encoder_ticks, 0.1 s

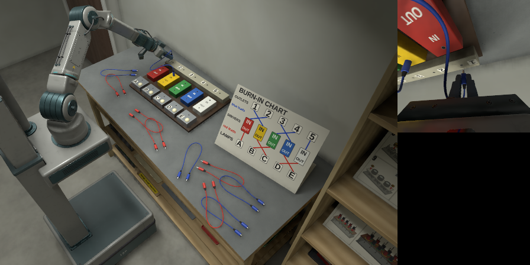R joints -36 55 -21 85 -57 16 99, 750 184 91, 67 -21 -72, 30 95 0, 10. Torso joints 540. Base. Camera -138 -1042 1164, 44 49 -75, 74 -67 -1
1635,2676,1813,3015,1401,2234,3170,10,540,0,0,2048

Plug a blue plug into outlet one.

1634,2679,1810,3016,1400,2230,3173,0,540,0,0,2048
